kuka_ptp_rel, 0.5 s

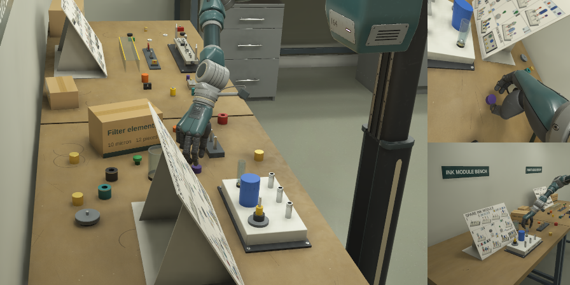R joints 72 42 -115 107 -151 31 -128, 458 -36 44, 0 0 -100, 67 74 0, 32, tips 15 23 125, 24 71 125, 6 71 125, -10 40 66, -21 39 60. Torso joints 838. Base. Camera 891 1407 803, -28 -86 -43, -95 29 5

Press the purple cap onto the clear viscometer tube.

PTP_REL {A1 -3.88, A2 -1.36, A3 0.99, A4 -3.71, A5 -2.98, A6 -1.60, A7 0.63}
GRIP(17.8)
SET_thumb({thumb_x 0.0, thumb_y 8.5, thumb_z 0.8})
SET_index({index_x 0.0, index_y -8.3, index_z -0.1})
SET_middle({middle_x 0.0, middle_y -7.8, middle_z 0.0})
